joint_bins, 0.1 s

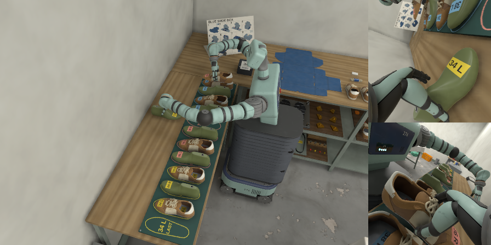R joints 75 75 -44 117 -81 91 126, 402 -157 118, -30 0 -96, -1 100 0, 59, tips 13 6 105, 18 78 107, 3 78 106. L joints 94 63 -79 69 -70 61 84, 677 216 46, 34 2 -94, -4 100 0, 79, tips 13 7 104, 18 -85 105, 4 -85 105. Torso joints 146. Base. Camera 153 1510 1348, 20 -67 -72, -96 -29 1

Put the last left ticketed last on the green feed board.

128 128 128 128 128 128 128 139 127 129 128 128 127 128 129 127 128 125 127 128 127 128 125 127 251 128 128 128 128 128 128 128 128 128 128 128 128 128
